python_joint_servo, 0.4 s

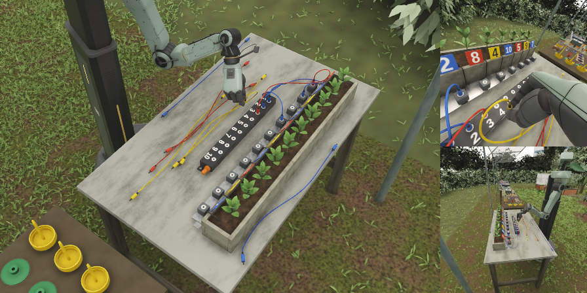R joints 55 13 115 -31 -106 74, 298 -475 917, 25 -14 -96, -74 -67 -9, 0, tips 20 45 148, 21 71 150, 8 54 77, -13 51 68. Torso joints 642. Base. Camera -545 -1541 2270, 36 52 -77, 83 -56 0
arm.servo_j([0.965, 0.220, 2.001, -0.540, -1.846, 1.292])
arm.gripper.move(0.000)
arm.move_thumb(0.020, 0.045, 0.148)
arm.move_index(0.021, 0.071, 0.150)
arm.move_middle(0.008, 0.054, 0.077)
arm.move_ring(-0.013, 0.051, 0.068)
torso.move(0.642)
base.move(0.000, 0.000, 0.000)

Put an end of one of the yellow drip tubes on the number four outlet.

arm.servo_j([0.894, 0.208, 1.867, -0.686, -1.707, 1.856])
arm.move_thumb(0.021, 0.057, 0.144)
arm.move_index(0.023, 0.059, 0.146)
arm.move_middle(0.008, 0.054, 0.076)
